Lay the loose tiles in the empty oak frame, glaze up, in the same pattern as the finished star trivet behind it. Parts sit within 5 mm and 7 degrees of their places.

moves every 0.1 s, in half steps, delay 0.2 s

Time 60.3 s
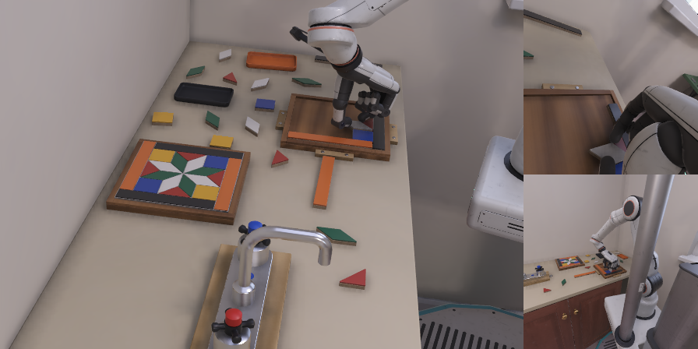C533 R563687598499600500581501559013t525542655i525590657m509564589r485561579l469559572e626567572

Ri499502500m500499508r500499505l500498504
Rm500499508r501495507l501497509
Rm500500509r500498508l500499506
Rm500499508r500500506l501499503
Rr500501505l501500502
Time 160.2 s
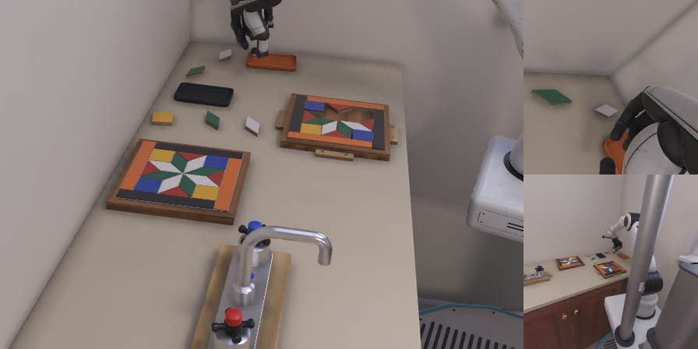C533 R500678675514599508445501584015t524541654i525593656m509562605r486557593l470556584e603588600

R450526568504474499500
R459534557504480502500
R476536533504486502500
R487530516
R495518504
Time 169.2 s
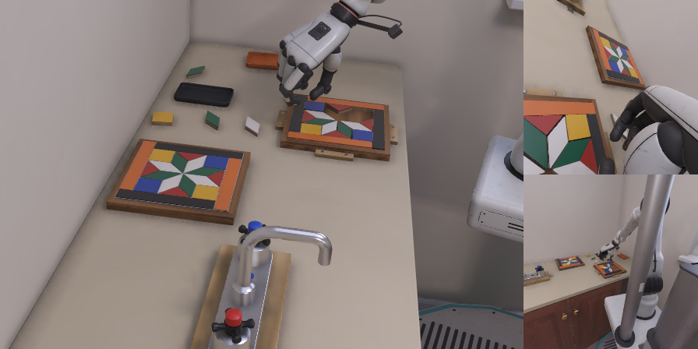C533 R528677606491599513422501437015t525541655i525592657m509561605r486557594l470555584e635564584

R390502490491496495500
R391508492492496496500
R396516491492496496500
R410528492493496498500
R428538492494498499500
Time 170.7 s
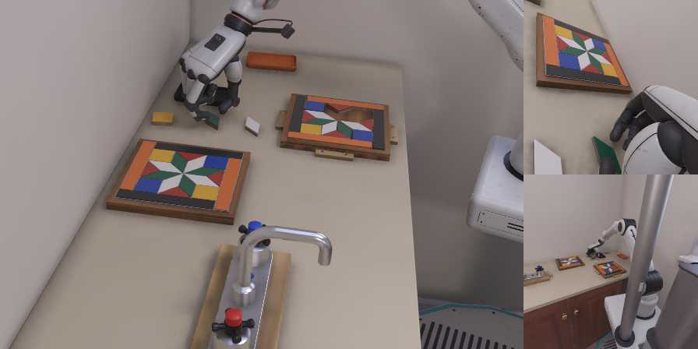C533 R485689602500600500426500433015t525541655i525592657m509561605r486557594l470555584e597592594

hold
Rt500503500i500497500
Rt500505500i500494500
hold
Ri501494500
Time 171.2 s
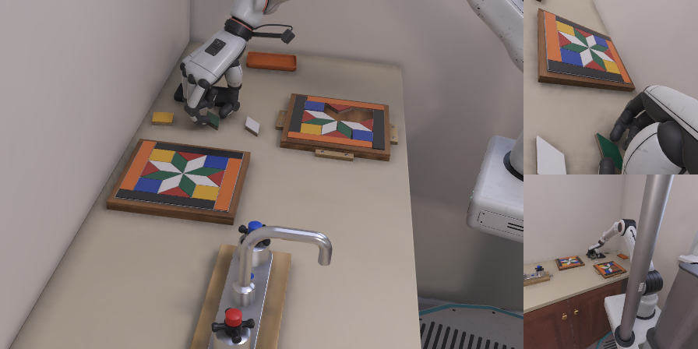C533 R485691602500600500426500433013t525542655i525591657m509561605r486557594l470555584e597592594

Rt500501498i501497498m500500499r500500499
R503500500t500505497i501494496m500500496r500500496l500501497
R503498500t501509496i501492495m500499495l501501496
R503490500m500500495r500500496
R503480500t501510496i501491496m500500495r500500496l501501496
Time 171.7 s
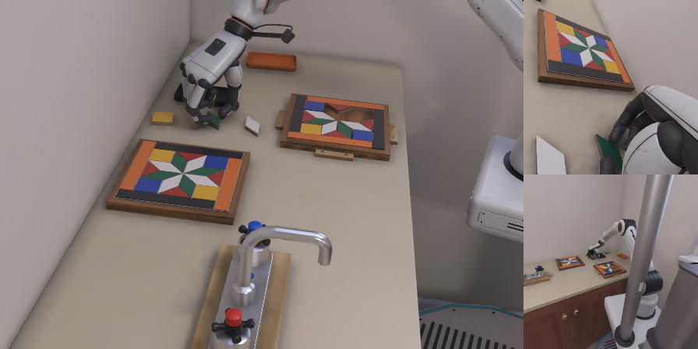C533 R485691602500600500426500433011t524542655i525588657m509561603r486557592l470556583e597592594

R511464501m500500495r500500496
R527452504m500500496r500500496l500501497
R556448511498504501500m500500496r500501496l500501497
R582456514m500500496r500501496l500501497
R598468517500504500500
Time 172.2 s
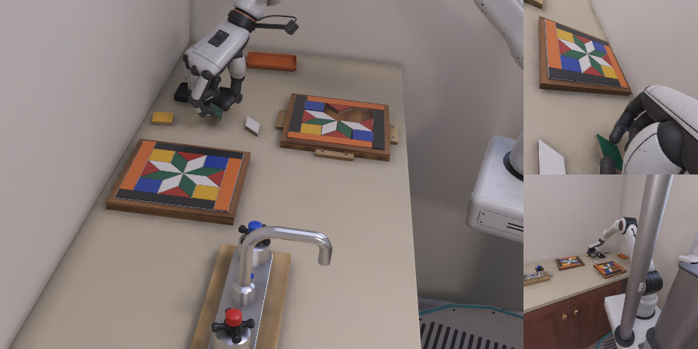C533 R489683602499600501426500433011t524542655i525588657m509561595r486557586l470557577e604584593

R602480516500504497500m500501497r500501496l500501497
R603488518500506497500
R603494518
R603498518500504497500m500502498r499502499
R606502518499504496500
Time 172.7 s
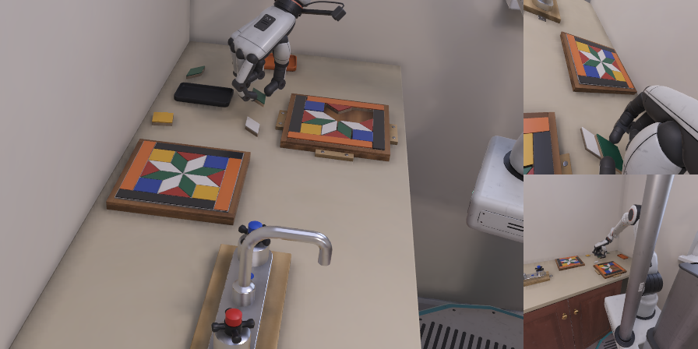C533 R517676607498600501422499437011t524542655i525588657m509562590r486558580l469559573e625569590

R602506516499504496500
R602512516500504497500r500502499
R592518514500504497500
R576522512499504496500
R552526509
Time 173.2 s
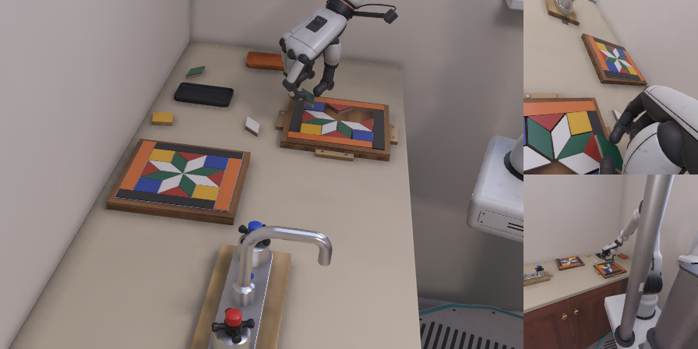C533 R542679611498600501420499440012t524542655i525588657m509564589r486561580l469559573e642562585

R531526506
R513518503
hold
hold
hold
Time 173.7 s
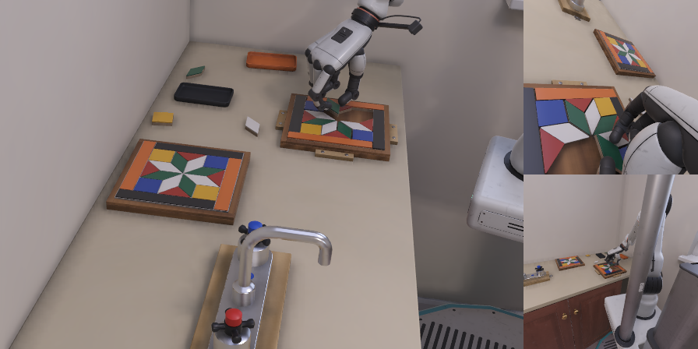C533 R552684613500600500419500442012t524542655i525588657m509564589r486561580l469559573e643562585

R500502500502502499500
R500506500500502497500
R500508500
R500510500
R501508502
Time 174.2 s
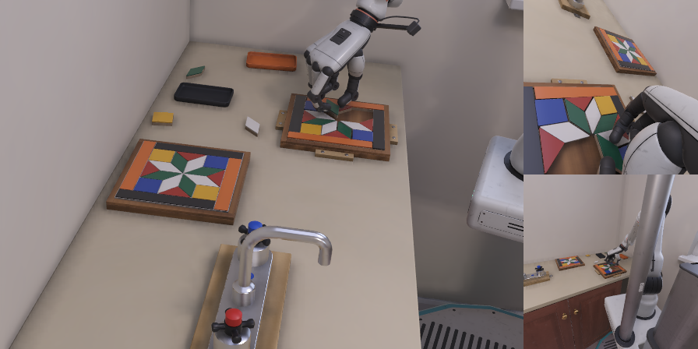C533 R552685613501600500418501442012t524542655i525588657m509564589r486561580l469559573e642562585

R503502503t501508497i501493498
R501498504t500503499i500498499
Rt500499500i500501500
R503500500t500498500
Rt500497500i500502500
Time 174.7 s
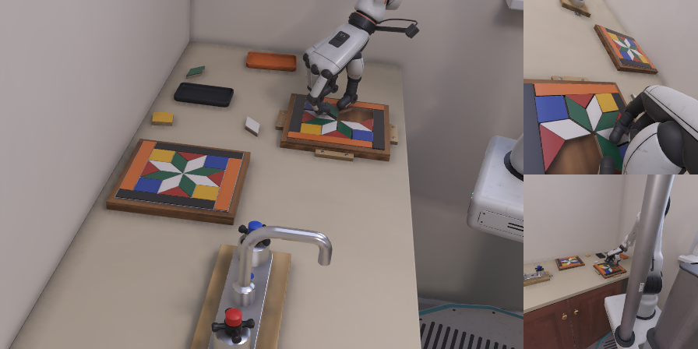C533 R551687613501600500418501442012t524543655i525588657m509564589r486561580l469559573e642563586

Ri500504500m500499505r500498503l500499502
Rt500499500m500498510r500496505l501496504
Rm500497511r500497509l501497507
Rt500501500m500499510r500499506l501499504
Rm500500507r500500504l501500503
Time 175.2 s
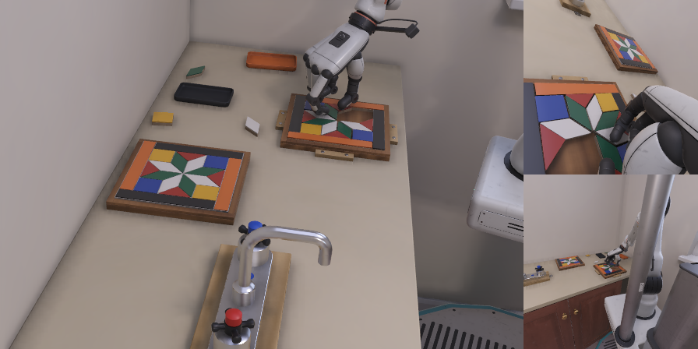C533 R552687613501600500418501442016t524540655i525592657m509562596r486558583l469556576e642563586

Rr500500503l500500502
Rl500500502
Rr500500503l500500502
R500496500r500500503l501500502
R500488500l501500502
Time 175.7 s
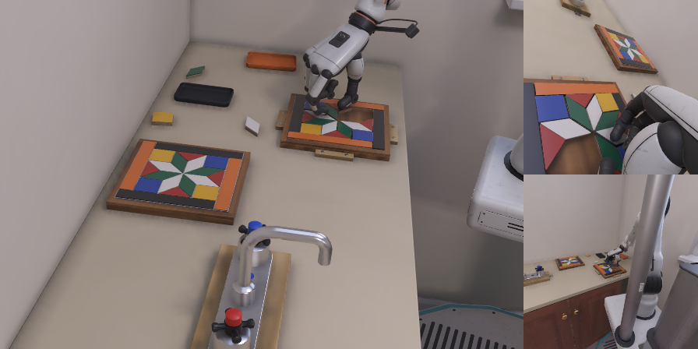C533 R551687613501600500418501442015t524541655i525593657m509562605r486558591l469556581e642563586

R500478500t499497500i499503500r500500502l501500503
R492462499504500502500t499491500i499508500m499500501
R477450498508502504500t496487508i497513508
R445456497516504507500t496486516i497516519
R415472495525506511500t498487519i498513519
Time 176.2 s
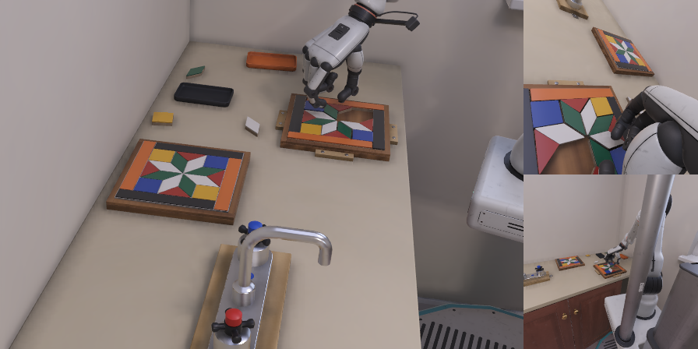C533 R547678613499600505418502443031t522530660i522603662m508562605r486558594l470556585e645561583

R399488491530508514500t502492513
R396498491531508516500t501497506i500502504
R394504489528508515500i500501501
R396506491527508514500t501499500
R393508490526510515500t501497500
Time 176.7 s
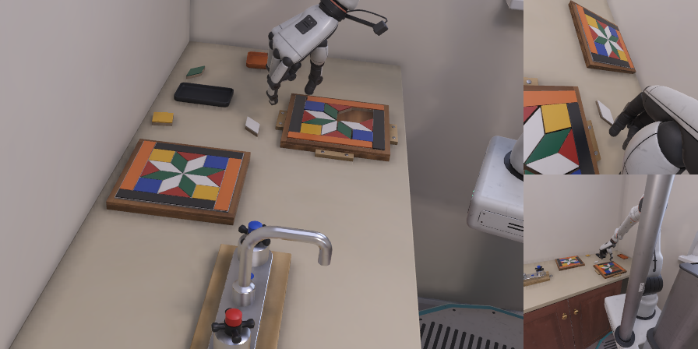C533 R522676613492596528414507450046t522521676i521614678m508562606r486558594l470556585e638563581

R396508491523510515500t499498500
R400508490519508513500
R403508490516506510500t499500500
R405508493515508508500
R400508495512510508500
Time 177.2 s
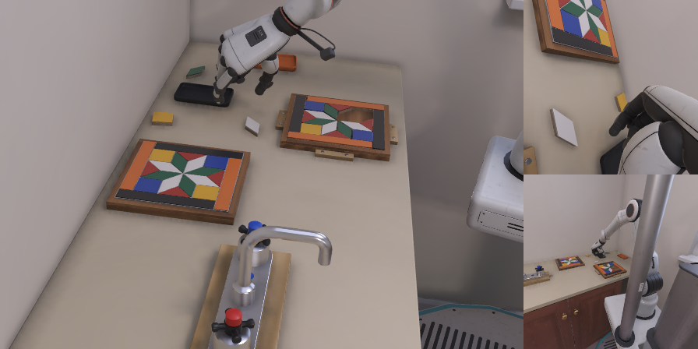C533 R492678612488587547409509460048t521518676i521615678m508562606r486558594l470556585e620570580

R401508497511508507500
R412508498507506505500
R429506499504506505500
R450504503504504505500
R471502503
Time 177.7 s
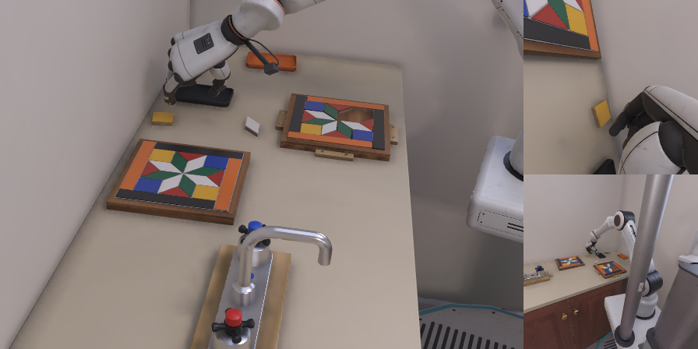C533 R468680612490584553406509468048t521519676i521615678m508562606r486558594l470556585e601583579

R491500502
R501498502500500503500
hold
hold
R501506502
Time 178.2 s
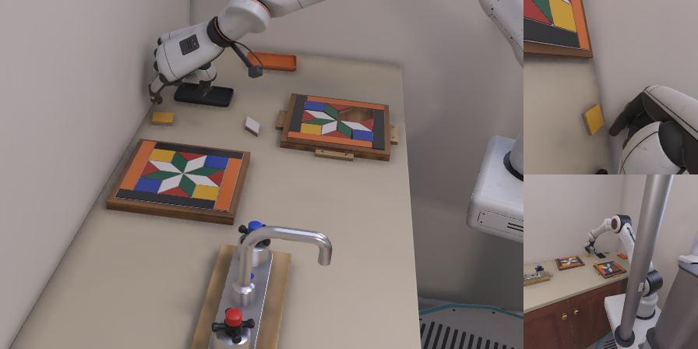C533 R466680612489584554405508469048t521519676i521615678m508562606r486558594l470556585e599586579

R503516500
R504520502
R504516502
R506508498
R508502491
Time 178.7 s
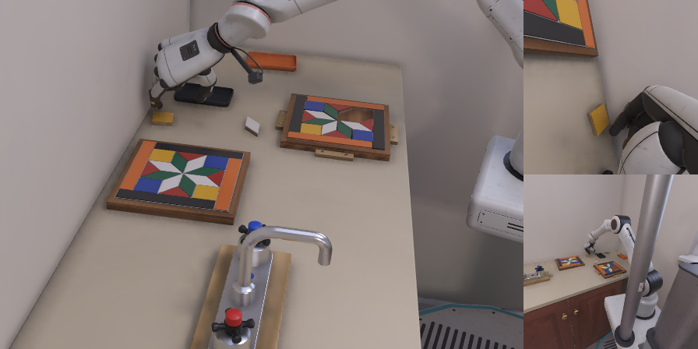C533 R466685612489584554405508469048t521519676i521615678m508562606r486558594l470556585e598587579

R515498480
R521498469
R525498464
R525498464
R526500463
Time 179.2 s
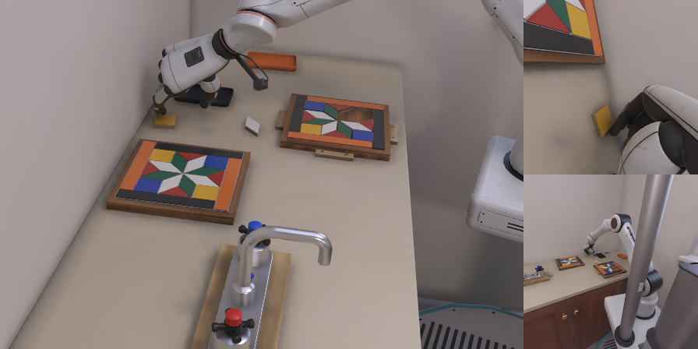C533 R469685606489583554405507469048t521519676i521615678m508562606r486558594l470556585e600584576

R526498463
R527498464
R525498464
R526498465
R526498463
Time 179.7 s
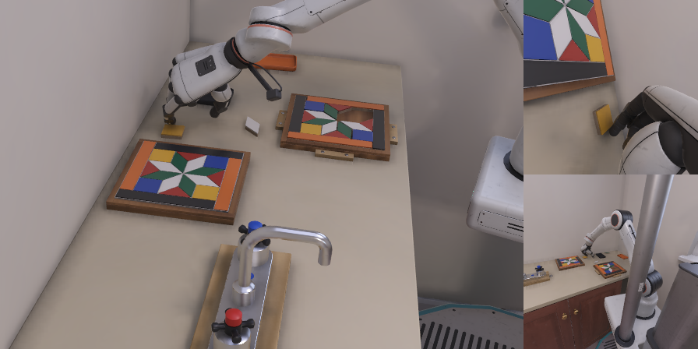C533 R475685595488583554405507469048t521519676i521615678m508562606r486558594l470556585e605580572

R519496473
R509494489
R504486499
R504476502t500501500i500499500
R500464500496502498500t500504496i500494491
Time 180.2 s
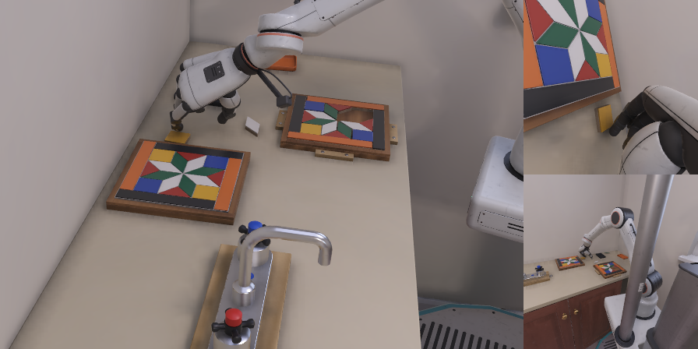C533 R479684590489583554405507469048t521519676i521615678m508562606r486558594l470556585e608577570

R497456497490506498500t501509488i502488481
R491460492483510496500t501511480i502488480
R487472487476512496500t501506487i501497491
R486484486473514496500t500503491i500498495
R488490486471516496500t501503496
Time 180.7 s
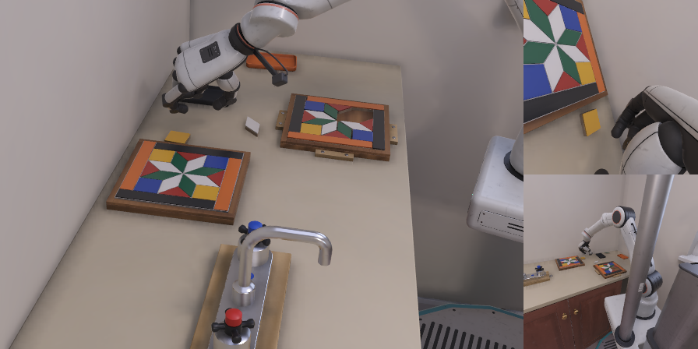C533 R477675587494589544404507474029t523531659i523601658m508562606r486558594l470556585e608577571

R488496486470516499500t501502497
R487500487469516500500t502501498
R486504486470516502500t500500499
R487510487470518502500
R490520488471516503500
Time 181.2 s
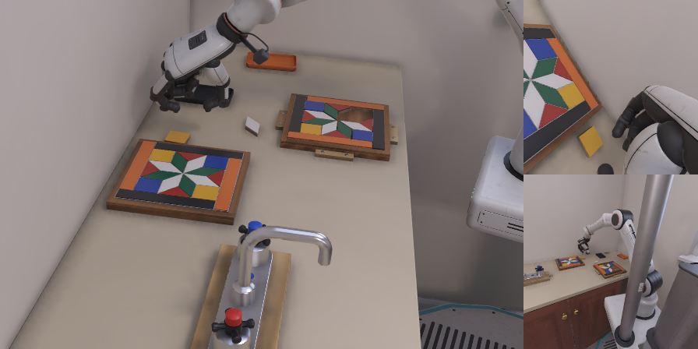C533 R473676581501599516401502489027t524532655i523600656m508562606r486558594l470556585e604581574

R492534491475514505500
R496540493483510504500
R499536496491506502500
R502524499
hold
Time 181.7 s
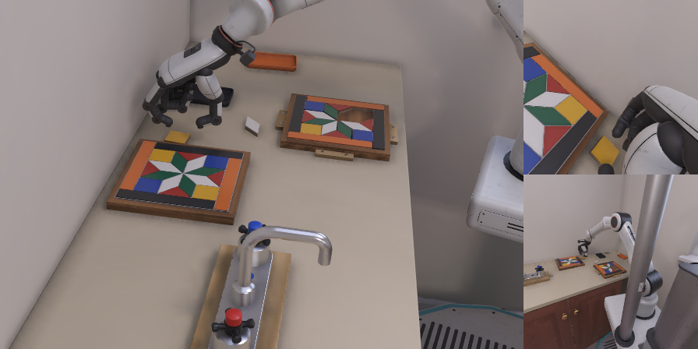C533 R471685578500600500400500498027t523533654i523600656m508562606r486558594l470556585e600584576

hold
hold
hold
R501490502
R501480502t499498502i499502502
R503474503499502498500t496494511i498508512
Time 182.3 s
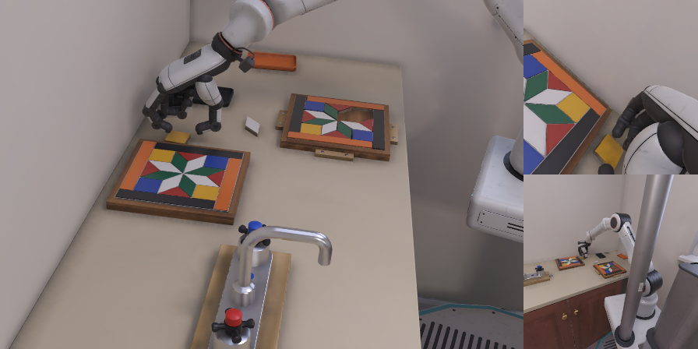C533 R471686578499600500400499498027t523533654i523600656m508562606r486558594l470556585e600584576

R503476503499504498500t498490518i498513522
R501482504500506497500t502489519i499511518
R500486503501508494500t502492511
R501490504499510493500t500497504
R499490506499510493500t500499501
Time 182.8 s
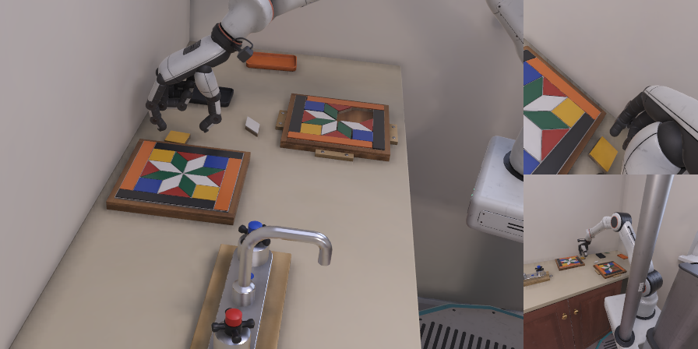C533 R471680579501600500400501502046t522520674i521614678m508562606r486558594l470556585e601584575

R499492506501510494500t501499500
R499494506501510494500t499499500
R501496504501510494500
R501498504499508496500
R501502502500504497500
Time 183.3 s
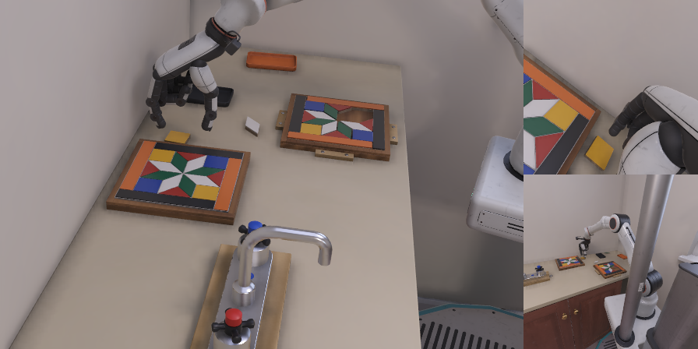C533 R470679580507600499401507512048t522518677i521614678m508562606r486558594l470556585e598586575

R503506503500502497500
hold
hold
hold
hold
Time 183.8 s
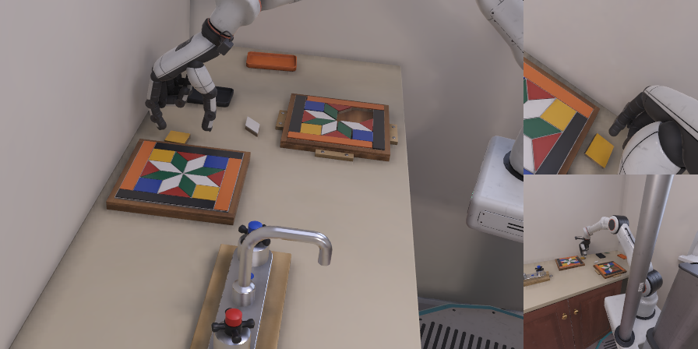C533 R470680580510599498402510515048t521518677i521614678m508562606r486558594l470556585e597587575

hold
R503508500
R503520500
R503522500
R503512500
R510504499
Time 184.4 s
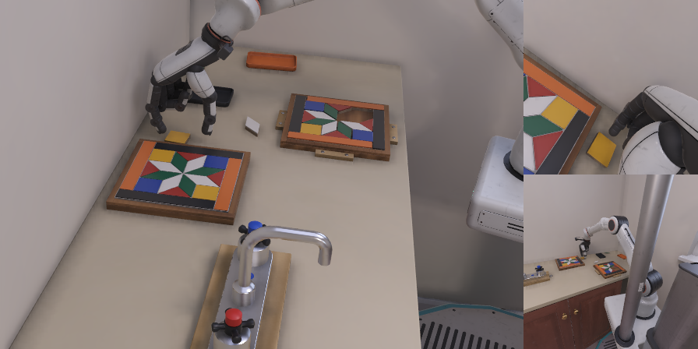C533 R470684580510599498402510515048t521518677i521614678m508562606r486558594l470556585e596588575

R519500497
R525496495
R529496494
R530498496
R529498497
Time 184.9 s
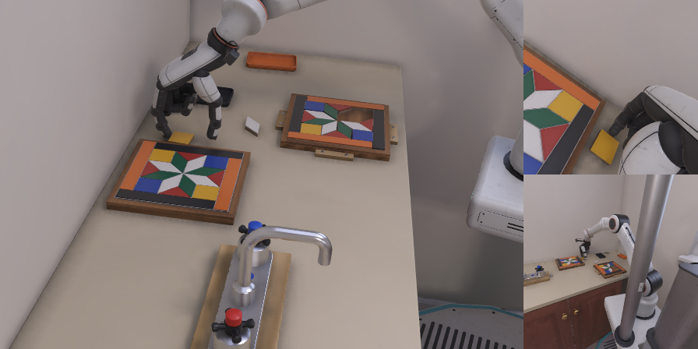C533 R475684579510600498402510515048t521518677i521614678m508562606r486558594l470556585e600585574

R519494497
R507490499500500500500
R501480502
R501472502t500502499i500497497
R501476502501502502500t501506494i500492487
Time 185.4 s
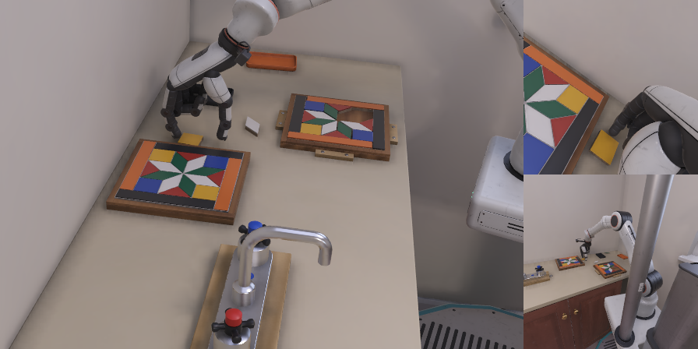C533 R478683578509600498402510515048t521518677i521614678m508562606r486558594l470556585e603582574

R500488500500502503500t501511485i502488479
R496500498499504506500t501509482i502491482
R493506498502506509500t499502491i501497491
R495512497502506509500t501503491i500499498
R495512497502506509500t501503495
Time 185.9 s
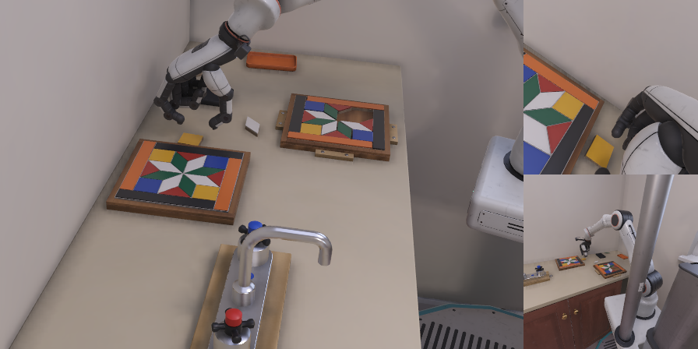C533 R476681578505600499402505518031t522529660i523601656m508562606r486558594l470556585e604581573

R495514497501506507500
R496516495501504507500
R499514498
R503510500
hold
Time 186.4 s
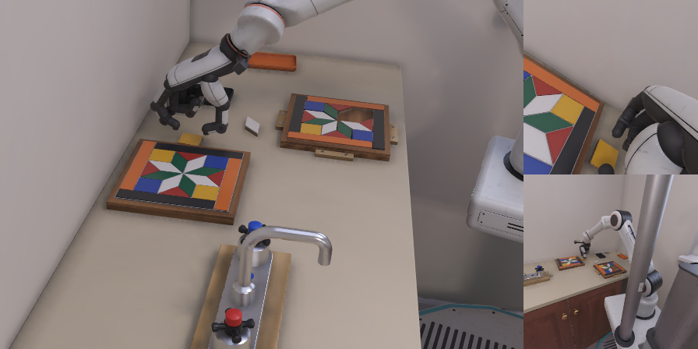C533 R474685577500600500402500522027t523533655i523600656m508562606r486558594l470556585e603581572

hold
hold
R501498502
R501500502
R501510502
R501522502
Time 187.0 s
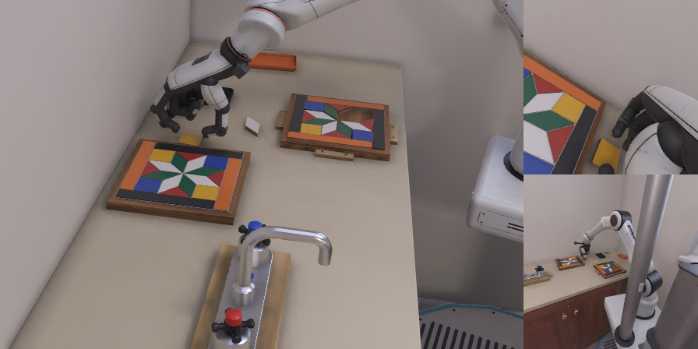C533 R474686577499600500402500522027t523533655i523600656m508562606r486558594l470556585e603581572

R501522502
R501514502
hold
hold
hold
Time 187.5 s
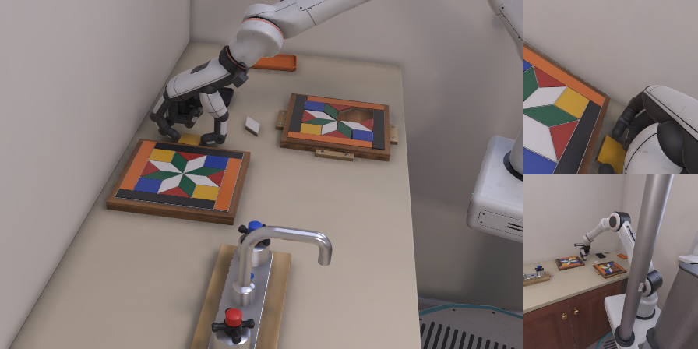C533 R474691577500600500402500522027t523533655i523600656m508562606r486558594l470556585e601583572

Rt500501500i500497500
Rt501503500i501495500
hold
Rt501506500i501495500
Ri500495500
Rt500504500i500495500
